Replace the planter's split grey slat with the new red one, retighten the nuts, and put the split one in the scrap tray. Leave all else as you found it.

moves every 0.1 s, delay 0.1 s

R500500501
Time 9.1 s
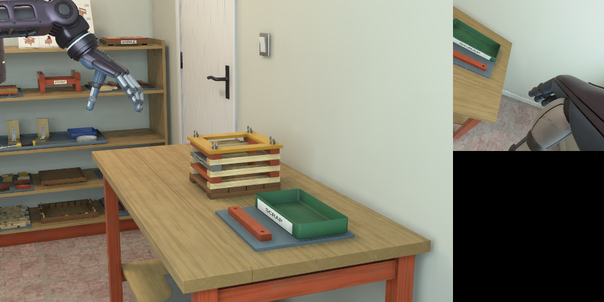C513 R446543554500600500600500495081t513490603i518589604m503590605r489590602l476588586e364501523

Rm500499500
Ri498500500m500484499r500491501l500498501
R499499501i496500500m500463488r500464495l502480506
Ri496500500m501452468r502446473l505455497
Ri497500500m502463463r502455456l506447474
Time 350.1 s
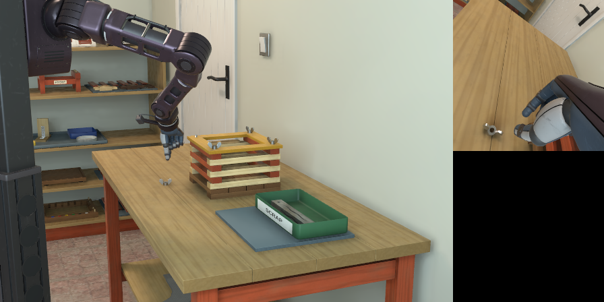C513 R458610718500600500512500599005t512526605i513552605m505537562r492534556l482533550e480525648

R499528500
R499517500
R499508500
hold
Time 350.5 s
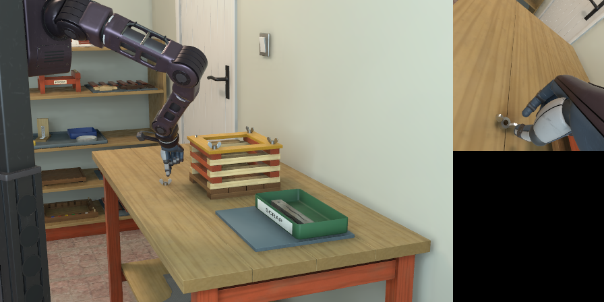C513 R457621718500600500512500599005t512526605i513552605m505537562r492534556l482533550e477533650

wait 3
R500499500
hold
hold
R500500500
R500503500
R500507500
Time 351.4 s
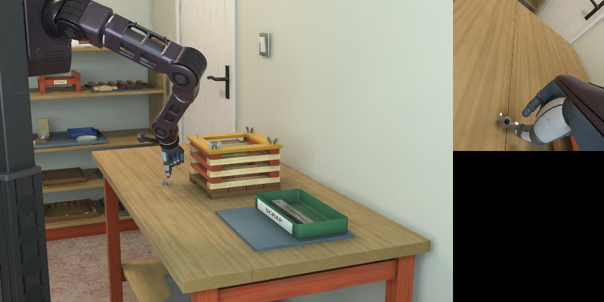C513 R458622718500600500512500599005t512526605i513552605m505537562r492534556l482533550e477533650

R499510501
R499510501t500503500i500498501
R499510500t501506498i500497499m500500499r500500499l500500499
R499508500t500502500i500498500m499500500r500499500l501500500
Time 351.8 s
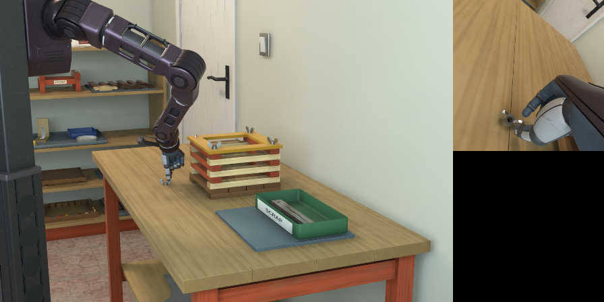C513 R458625718500600500512500599005t512527605i513552605m505537562r492534556l482533550e476535651

R499505500m500500501
Rm500500501
hold
Rt500505500i500496500
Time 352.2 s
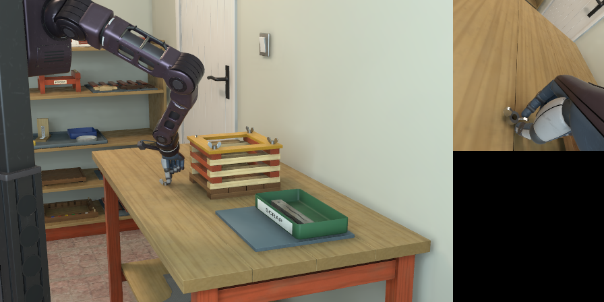C513 R458628718500600500512500599002t513529605i513550605m505537563r492533556l483533550e475537651

Rt500506500
Rt500506500i500495500
Rt500505500i501495500
Rt500503499i500497499m500500499
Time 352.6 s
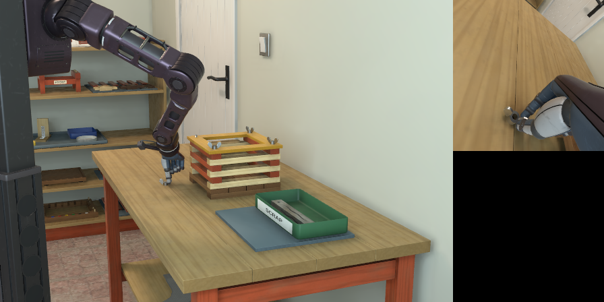C513 R458627718500600500512500599000t512533605i513547606m505537563r492533556l483533550e475537651

Rt501507497i501494497m500500497r500500498l500500498
hold
Rt501511497i501491497m500500497r500500497l500500498
Rt501510498m500500497l500500498
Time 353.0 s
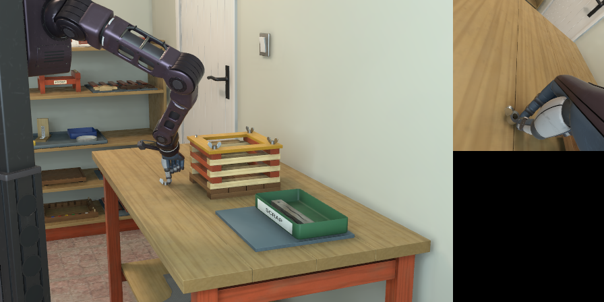C513 R458627718500600500512500599000t512534604i514546605m505537560r492533554l482533549e475537651

Rt501509498r500500498l500500498
R499499501
R500494501m500500498r500501498l500501498
R500488501e505490501
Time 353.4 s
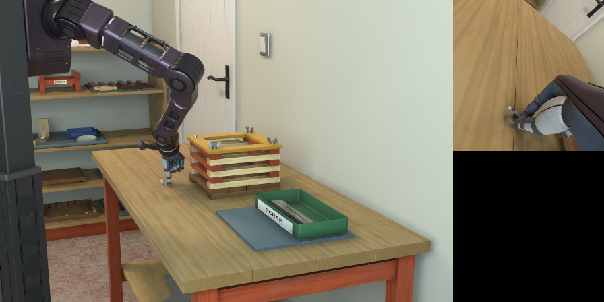C513 R458627718500600500512500599000t512535605i513546606m505537558r492533552l482533547e475537651

R500484500
R499484500
R499489500i502490497r500501499
hold
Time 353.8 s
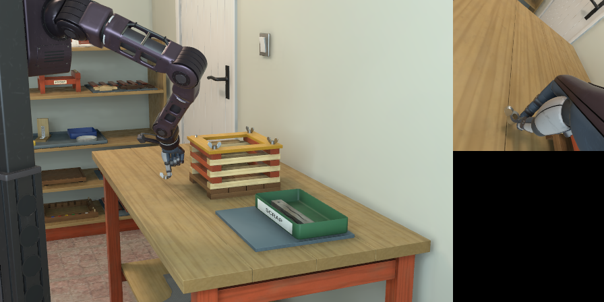C513 R458622718500600500512500599000t512535605i513546606m505537556r492534551l482534545e477533651

R499499501500499500500
hold
hold
hold
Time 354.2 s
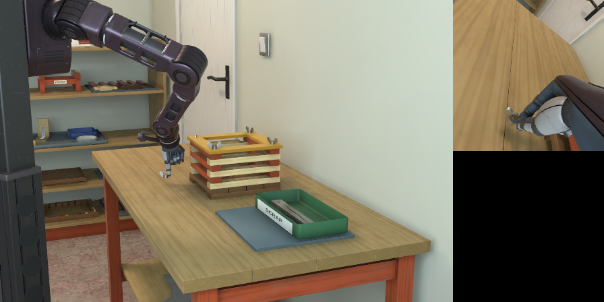C513 R458621718500600500511500599000t512534605i514545606m505537556r492535550l482534545e477532650

R499493500
R499484500
R499473500
R499466500
R499462500
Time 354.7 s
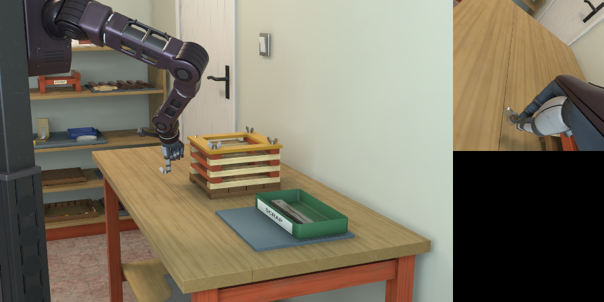C513 R458616718500600500511500599000t512534605i514545606m505537556r492535550l482534545e479529649

R499461500
R499462500
R499461500t503510497e505474491
R499462501
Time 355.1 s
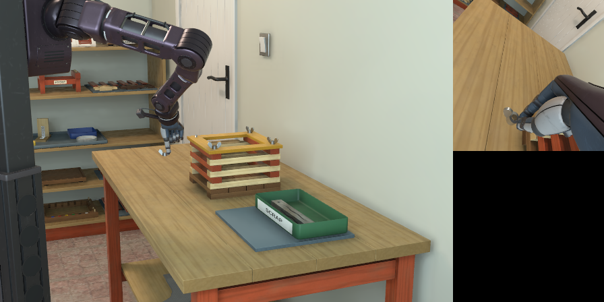C513 R458601718500600500511500599000t512534605i514545606m505537556r492535550l482534545e481520645

R500462501500499500500
R504465503500493500500
R510468506500486500500
R514478508500480500500
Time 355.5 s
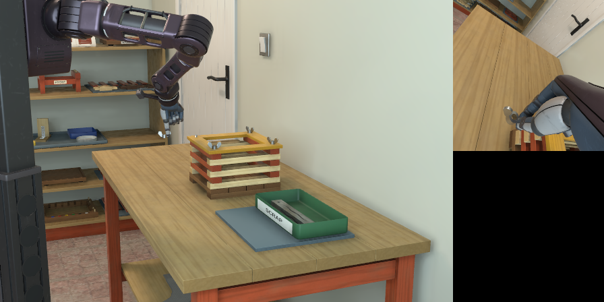C513 R458587718500600500508500600000t513534605i514545606m505537556r492535550l482534545e482511642

R515487509501478501500
R515494509501477501500
R516496510501479501500
R516497510501480500500e502493515
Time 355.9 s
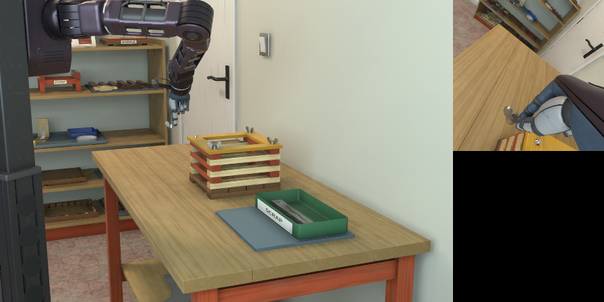C513 R464581721499600501481499598000t513534605i514545606m505537556r492535550l482534545e483502644

R515498509501481500500
R514498507501479500500
R518498509502473501500
R521499512502469501500
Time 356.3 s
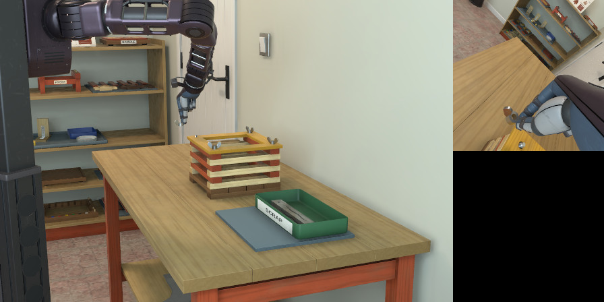C513 R471580724498600501456498590000t513534605i514545606m505537556r492535550l482534545e484502648

R522501514502467501500
R519505513502471501500
R512513508502481501500
R505516503501491500500
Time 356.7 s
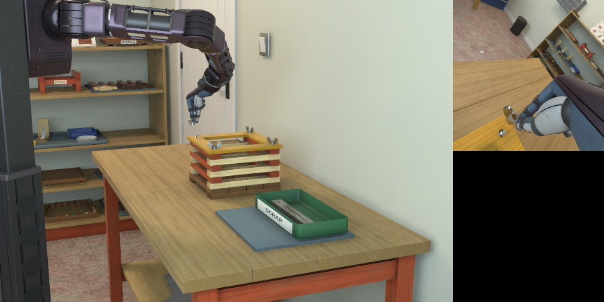C513 R480581729496600503424495565000t513534605i514545606m505537556r492535550l482534545e484509658

R501512500
R499504499500499499500
hold
hold
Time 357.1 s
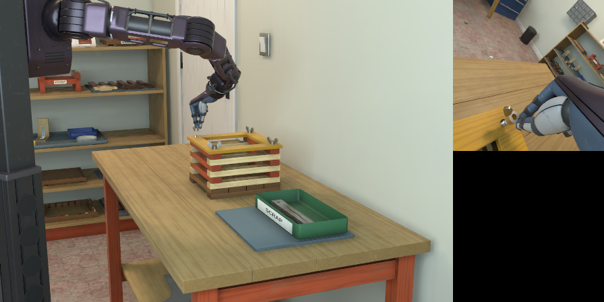C513 R481585730495600503419494559000t513534605i514545606m505537556r492535550l482534545e483513662

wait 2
R498502501500499500500
R498505501500498499500
R498507501500497499500
R498506501500497499500
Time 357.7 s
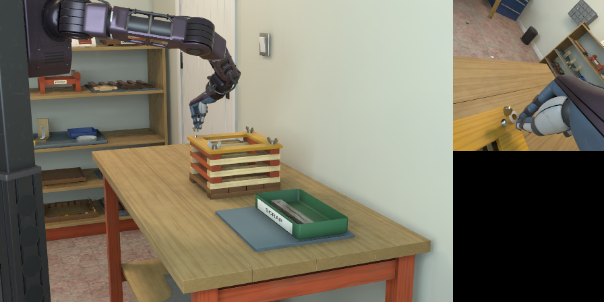C513 R481586730495600503419494558000t513534605i514545606m505537556r492535550l482534545e483513663

R498505501
R499503501
R499503500
R499502500
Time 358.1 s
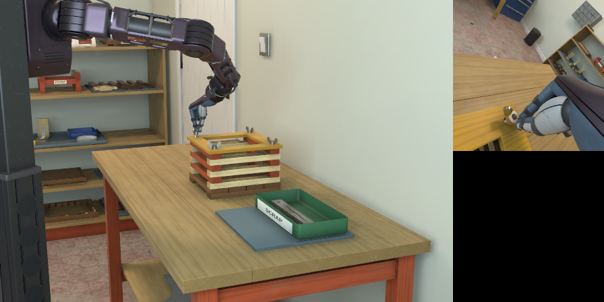C513 R481589730496600503417495556000t513534605i514545606m505537556r492535550l482534545e483515664

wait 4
R498501500
hold
hold
Rt501508498i500494498
Rt501503499i500498499
Rt500499500i500501500
Rt500497500i500504501
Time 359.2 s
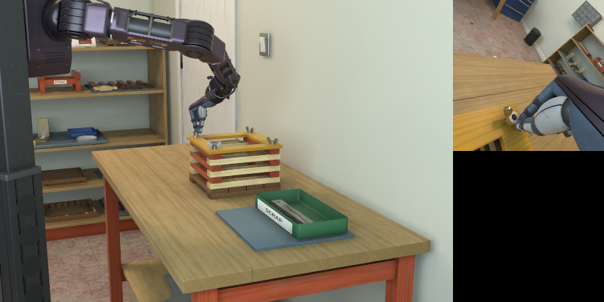C513 R481589730496600503417495556000t513532606i514545606m505537556r492535550l482534545e483515665

Rt501496500i500506501
Rt500492499i498514500m500500503r500500502l500499502
Ri499510498m500500504r500500503
Rt500497499i499505498m500500505l500499503
